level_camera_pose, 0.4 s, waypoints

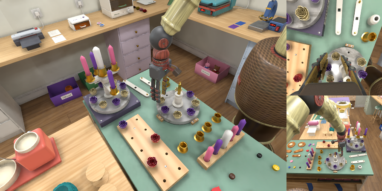R 41 548 562, -1 100 0, 64 1 77, 49. Camera 639, -5 70 71, 100 7 0
R510637391499600500564501577049

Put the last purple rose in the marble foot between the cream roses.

R479634367499600500564500577049
